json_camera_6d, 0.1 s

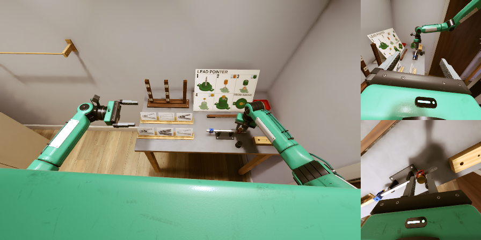R 376 55 932, 0 54 84, 94 29 -19, 31. L -220 -31 711, 100 1 7, 3 87 -49, 110. Base. Camera 911, 0 -54 -84
{"right": {"position": [0.376, 0.055, 0.932], "rotation": [0.350, -0.788, 0.506, 0.937, 0.292, -0.193], "gripper": 0.031}, "left": {"position": [-0.220, -0.031, 0.711], "rotation": [0.071, -0.492, -0.868, 0.025, 0.870, -0.492], "gripper": 0.110}, "base": [0.000, 0.000, 0.000]}

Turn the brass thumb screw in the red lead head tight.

{"right": {"position": [0.376, 0.055, 0.932], "rotation": [-0.122, -0.835, 0.537, 0.992, -0.106, 0.061], "gripper": 0.031}, "left": {"position": [-0.220, -0.031, 0.711], "rotation": [0.071, -0.491, -0.868, 0.025, 0.871, -0.491], "gripper": 0.110}, "base": [0.000, 0.000, 0.000]}
